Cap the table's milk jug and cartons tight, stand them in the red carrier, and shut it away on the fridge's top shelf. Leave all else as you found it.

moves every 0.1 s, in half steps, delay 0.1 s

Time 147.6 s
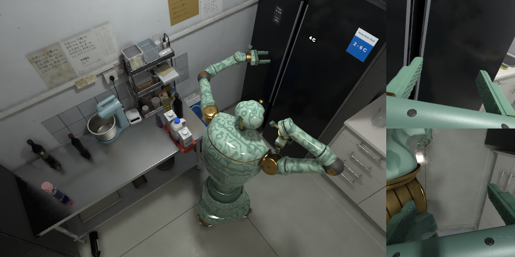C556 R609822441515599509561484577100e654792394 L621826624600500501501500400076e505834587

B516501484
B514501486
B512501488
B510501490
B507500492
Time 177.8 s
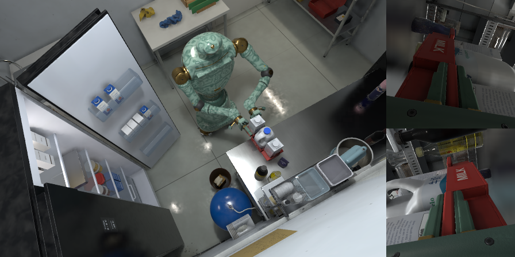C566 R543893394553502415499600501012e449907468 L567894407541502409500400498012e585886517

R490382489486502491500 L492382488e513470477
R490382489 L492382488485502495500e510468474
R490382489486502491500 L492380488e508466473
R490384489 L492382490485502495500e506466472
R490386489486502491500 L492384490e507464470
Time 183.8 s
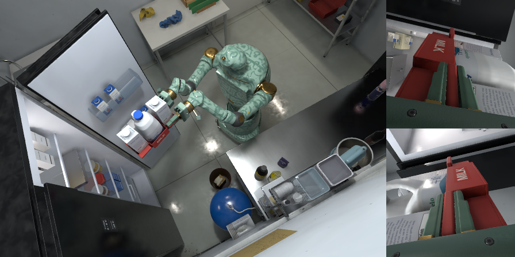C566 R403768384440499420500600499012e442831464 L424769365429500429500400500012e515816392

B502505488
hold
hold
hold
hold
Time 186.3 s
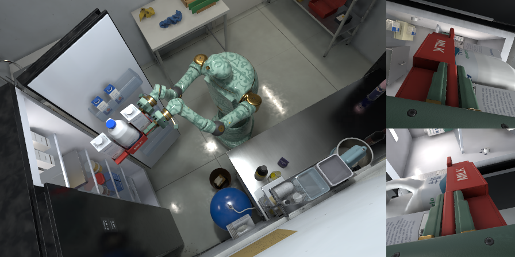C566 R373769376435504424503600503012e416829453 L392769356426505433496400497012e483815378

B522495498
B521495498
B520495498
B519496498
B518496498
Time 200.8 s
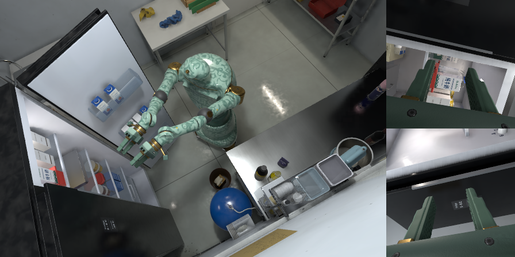C566 R364768335437503422502600502044e399809436 L384769315427503432497400499044e470802395

B505516531
B505525548
B506531560
B506532563
B506529559
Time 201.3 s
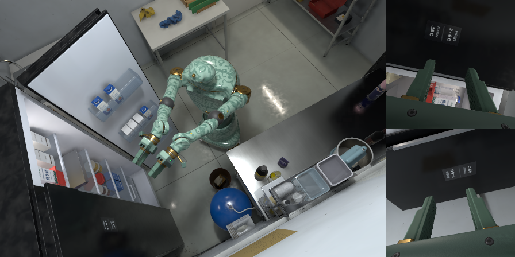C566 R398768311450503413502600502044e420809415 L420769295439503421498400498044e497802387

B505523546
B503514528
hold
hold
hold
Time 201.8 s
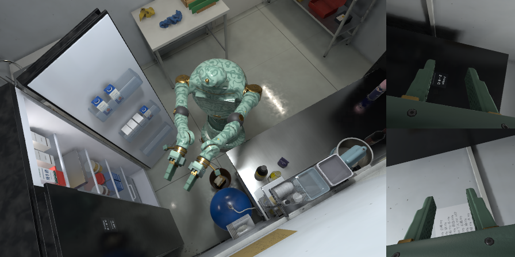C566 R426768297460503408501600502044e432809405 L451769284448503415498400498044e512802385

hold
hold
hold
hold
hold
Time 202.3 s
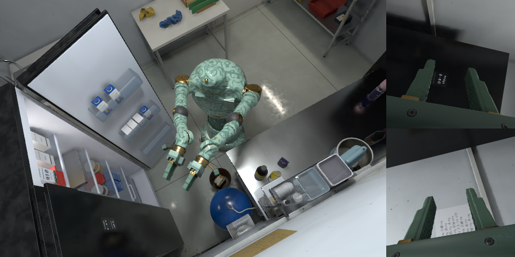C566 R425768298460503408502600502044e432809405 L449769284448503415498400498044e512802385

hold
hold
R498510508499506502460 L511492505
R492524518497512501460 L522482510
R487548529497522503462 L546468515499498497500
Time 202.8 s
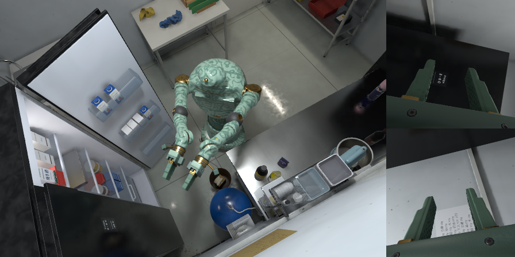C566 R424769299459503409501600502038e432810405 L449768285448503415498400498044e513803384

R481568542495532506500 L566454519497498497500
R478584556494540508500 L584448528495496496500
R477592564494546508500 L594452535493494492500
R474596565496548509500 L600472542486488483500
R474598565496548509500 L604498546481482474500
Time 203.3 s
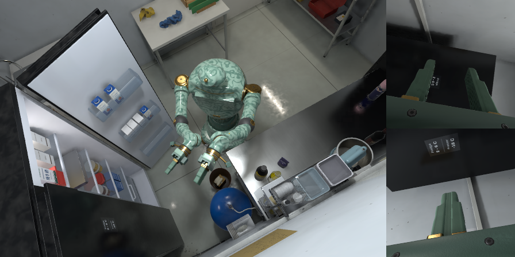C566 R420787310435496424496600499000e428835400 L467758290451502413494400501044e529806376

R477596564496548509500 L599524548477476465500
R478596567498548510500 L594542550475472458500
R479598570498548510500 L591552551477468454500
R479596570499548511500 L591556551480466453500
R481594570499546511500 L589558550481466451500e586534509
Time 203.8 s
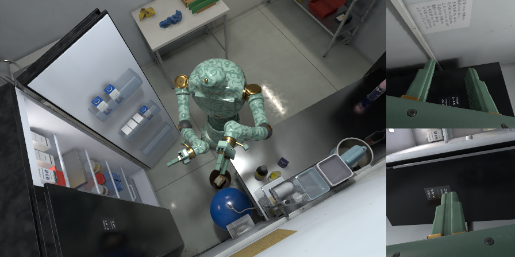C566 R413815328410487459486599500000e431862403 L495765304473496404457411516044e558821370

R480592572499540511500 L589558550483466450500
R479586578500532509500e487576534 L589556550488464450500
R477582584502526510500 L588556552490462449500
R474576589502516510500 L590558553493462448500
R473568591503508508500 L590554553495462449500
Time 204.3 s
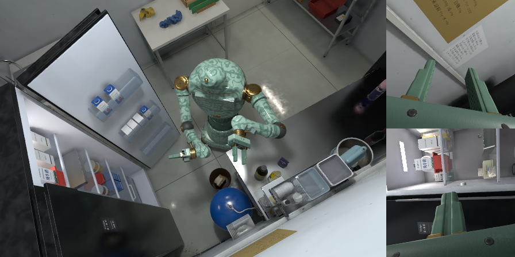C566 R408837347403478486477597506000e427882414 L518780318501488401420441506044e578828375

R474558594501500507500 L583550549498464453500
R473556597501494507500 L574546545500466458500
R472552599502488510500 L556536532502474468500
R472550599502486510500e424558597 L535522520503484479500
R473548597501486507500e426546602 L515510509502492490500
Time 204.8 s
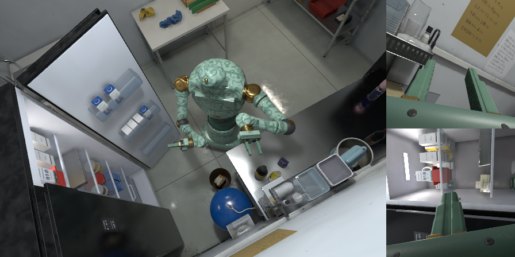C566 R402851369406472481471595507000e415899431 L535790328520483404405471485044e588832381

R473550597501486507500e432536609
R474548598498488508500e435524616
R474548598500488509500
R474548598500486509500
R475548596498486508500
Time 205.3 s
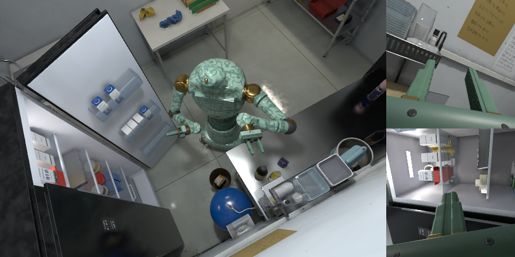C566 R395863394412466468463593503000e396907460 L537791330523482404405476482044e590832381

R474548598498486508500
R474548598498486508500
R475548596498486508500e450446622
R475548596498486508500
R475548596498486508500
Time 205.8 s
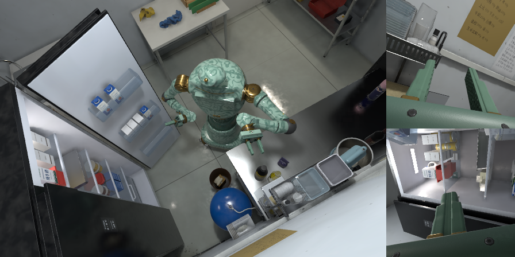C566 R388877422421459455456590496000e380895500 L537792330523483404405476482044e590833381

R474548598498486508500
R474550598498486508500
R474548598497486507500
R477548597497488507500e504442563
R476550599497486507500
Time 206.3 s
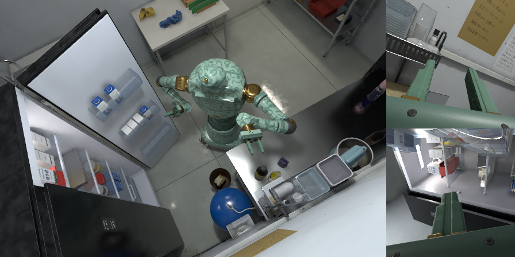C566 R382890447430453446451586489000e376877521 L537791330523483404405476482044e590832381

R477550597497486507500
R476550599497486507500
R475550596497488505500
R475550596497488505500
R475552601497486507500
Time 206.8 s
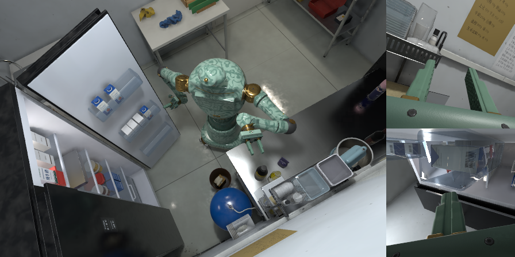C566 R376902471441448439447583480000e386869535 L537792330523483404405476482044e590832381

R475550601497486507500e565514537
R470544598496486505500
R460534596496488505500
R444514593498488504500e563516520
R430494584499490502500e549510514
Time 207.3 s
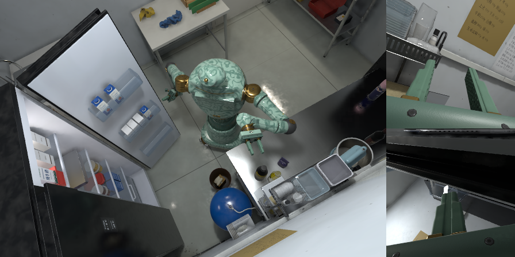C566 R368913497453442434446578470000e402874542 L537791330523483404405476482044e589833381

R415478564500490500500e520502505
R408470537501492498500e486498496
R409466493501492498500e450486488
R414466453500492500500
R425472432498494499500
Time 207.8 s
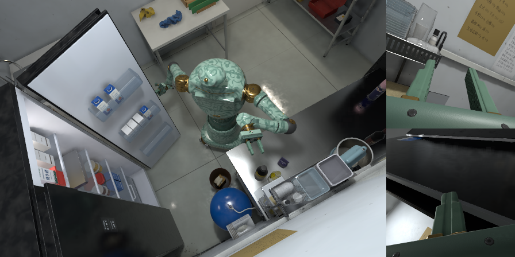C566 R346906505460442429449578465000e396872541 L537791330523483404405476482044e589833381

R437476431498494499500
R457482449
R472488470
R488496488501500498500 L502500501
hold
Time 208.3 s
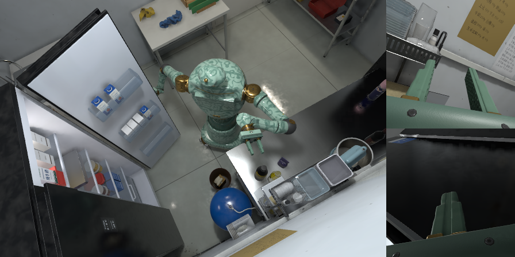C566 R334902492462441428450578463000e387870537 L537791330523483404405476482044e589833381

hold
R500498500
hold
hold
R503500497502498501500
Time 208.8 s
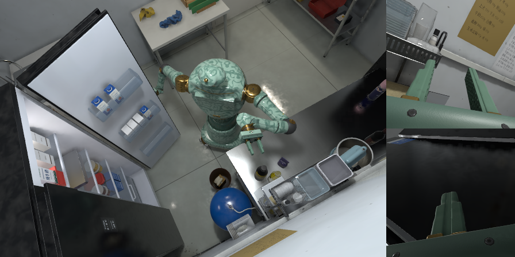C566 R334901491462442428451579463000e387869536 L537792330523483404405476482044e590833381

R510500493
R517502486502498501500
R523502480504496502500
R528502473505494503500
R534504469505494503500
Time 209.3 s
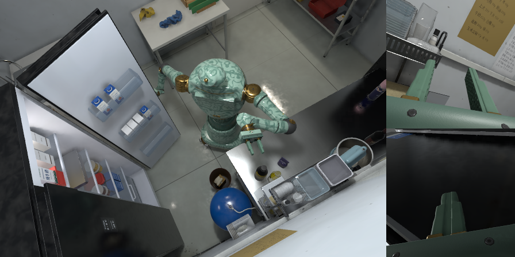C566 R337902488464443426451579463000e386868537 L537791330523483404405476482044e590833381

R539504463507492503500
R542504458510490502500
R548506449512488503500
R551508442514486504500e459478474
R553508432515484505500
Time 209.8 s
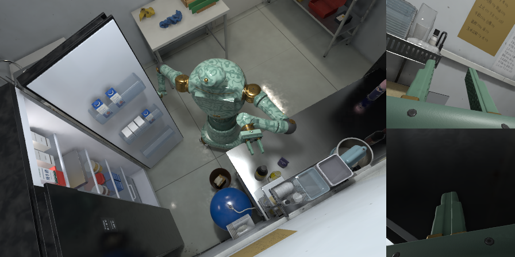C566 R349904476473450418452581466000e379862534 L537791330523483404405476482044e590833381

R552506425515484505500
R552506421515484505500
R553504414515484505500
R549502408515484505500
R545502404515484505500
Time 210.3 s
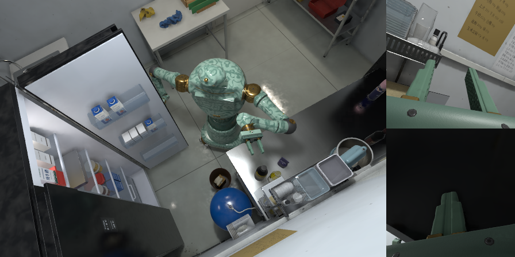C566 R362905457485460409453583471000e369858525 L538792330523483404405476482044e590832381

R540500399515486505500
R537498396515486505500
R533496396516488503500
R529494394515488500500
R524492396513490500500
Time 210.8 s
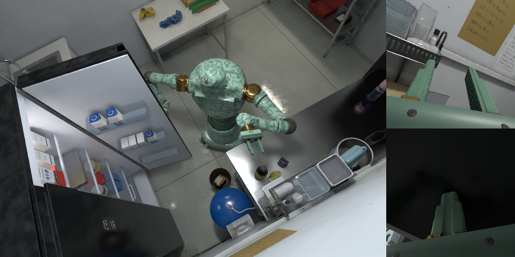C566 R372905430498472404453585477000e360855511 L537792330523483404405476482044e590832381

R518490394513492500500
R511488390514494498500
R506486392514496498500
R499484392513498495500
R496484395512500492500
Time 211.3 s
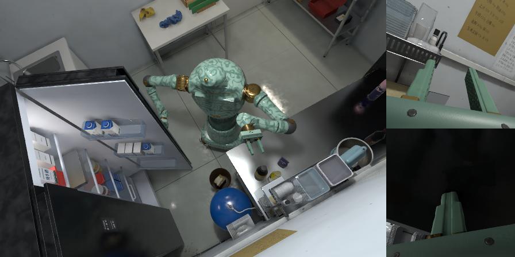C566 R375903400503485401457589485000e358861503 L537792330523483404405476482044e590832381

R491482396512502492500
R488480397512504492500
R483480399511506490500
R480480405510508489500
R474478409510510487500e510542445
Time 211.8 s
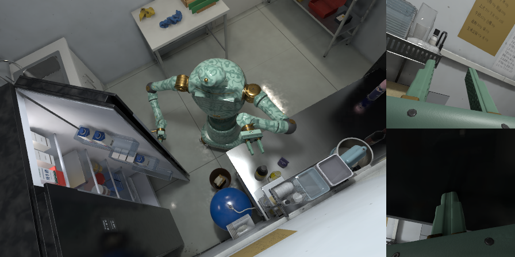C566 R372899376499493400463593494000e360871497 L538792329523483404405476482044e590832381

R470476411509510486500e505530436
R467474414507512485500e501516432
R466478420508512484500e498504428
R462478425506514483500e494492427
R460478429506516483500e495486429
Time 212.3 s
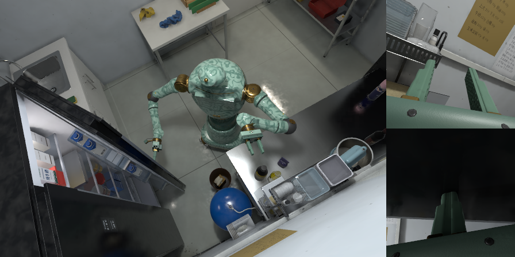C566 R365893353490500400475597503000e362878480 L538792329523483404405476482044e590832381

R459476432505518485500e496486432
R459476437503518484500e501486436
R458478443503518484500
R456476447501518483500
R459478450501518483500
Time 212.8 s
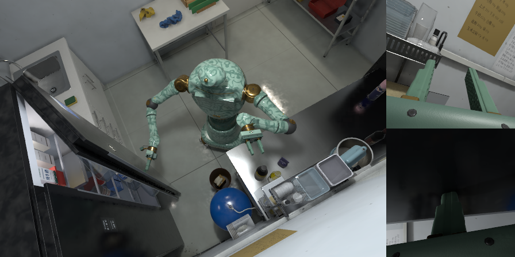C566 R354886336476505403490599508000e362875463 L537791329523483404405476482044e590832381

R460478453500518485500
R462478458500516487500
R462480463500516487500
R465480466498516486500
R469480468497516488500
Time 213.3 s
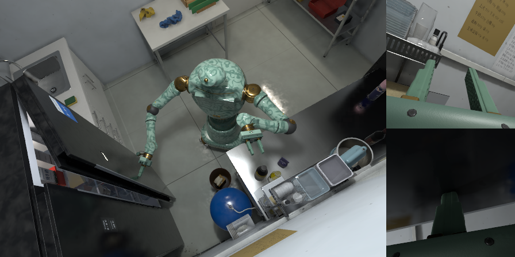C566 R343881324462509408506600507000e366872447 L537792329523483404405476482044e590833381

R468480470497516488500
R469482472497514488500
R470482475496514489500
R473482478496514489500
R475484482497512492500
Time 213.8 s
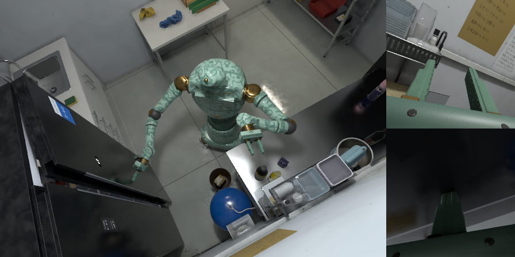C566 R336877317452510413515599503000e370870438 L537792329523483404405476482044e590833381

R476486485497510492500
R478486485497510492500
R478486485497510492500
R482488487496510494500
R484488488496510494500
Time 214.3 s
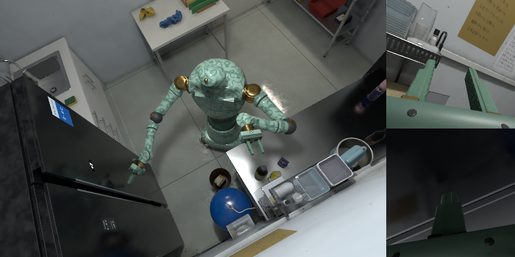C566 R330873312444511418523597498000e375866428 L537792329523483404405476482044e590832381

R488492492
R494492495499504497500
R496498500
hold
hold
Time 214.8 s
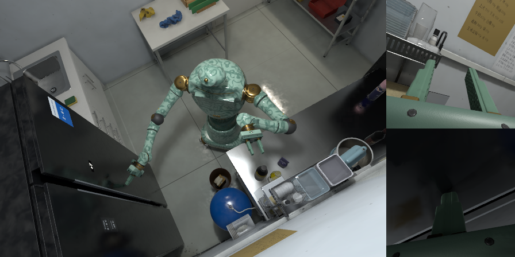C566 R328872311442512420525597496000e377865425 L537792329523483404405476482044e590833381

hold
R513498506500500500532
R528498515
R555498530
R576498540
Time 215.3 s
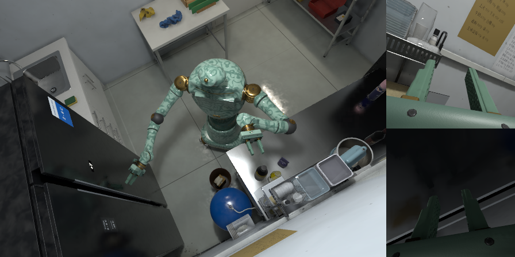C566 R333872314442512420525597496032e375869430 L537792329523483404405476482044e590833381

R590500544e489542543
R586498542498502499500e495536535
R566500533
R543500522
R519498511
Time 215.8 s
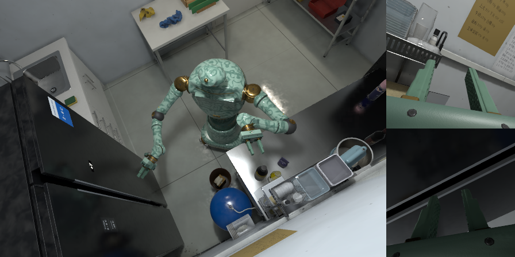C566 R352872323441512420526597496032e374877437 L538792329523483404405476482044e590833381

R507498503
hold
hold
R503508508496498494540 L494510504505502504540
R509520518494496484540 L488526508512506512540
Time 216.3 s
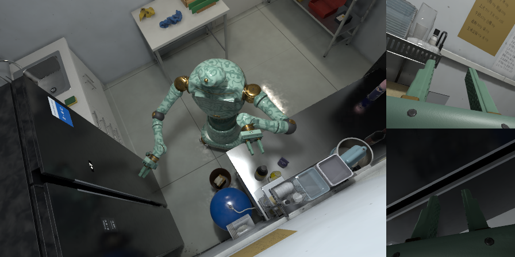C566 R353872324442512420527596495038e374878438 L537792330523484404405475482059e589833381

R517542530491494467540 L476552513523514522540e490512493
R525558542488492455540 L465576519532520530516e490516493
R532574555487490443533 L455596526542520537500e485512491
R535582558488490435500 L449606529550520541500
R538590562490494431500 L445614532557518539500
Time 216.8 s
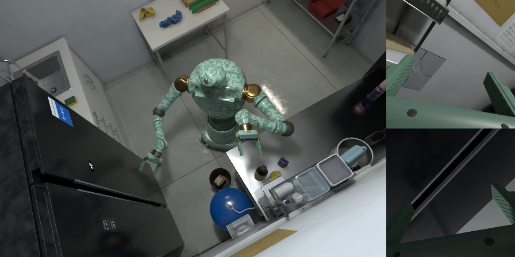C566 R360888335456526414565575489110e372886452 L527813335507519402413454485100e586836379

R538588562494496431500 L448614536558514536500
R539590564497500430500 L447618537562510533500
R538590566501502432500 L447618539564508529500
R541594569503504431500 L445620543566504524500
R541592569507506433500e499508564 L447618544567500518500e475524486
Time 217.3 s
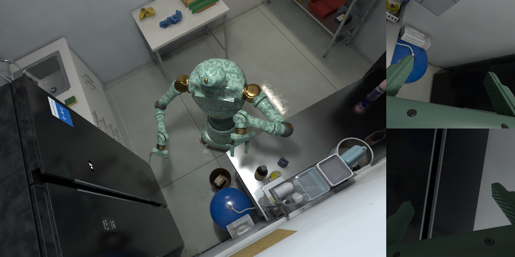C566 R370912352477545413596523486110e373893471 L513844344488566426426444463100e585838378

R540596571511510433500 L447618544567498511500e466530482
R540596571515514434500 L449616545566496506500e462532482
R543598575519516436500 L451614548562492500500e457532482
R543598575522518438500 L455612554557490496500e453534483
R542600577525522441500 L460610558547490493500e458540487
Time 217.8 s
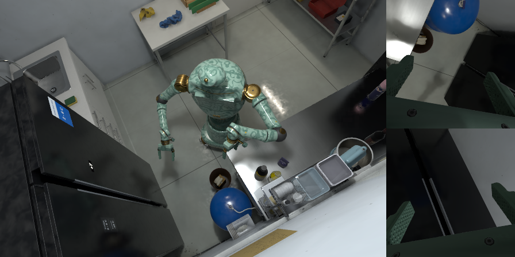C566 R381937371498563422591468472110e375895485 L500874357487595472432471433100e575846373

R541600578529526443500 L465606561536490493500e461548493
R540598580531530446500 L472602566525488494500e470554499
R538596579533532452500 L478598571514488498500e477562507
R537598581536536455500 L482598578505488504500
R536598580536540460500 L484594578498488508500
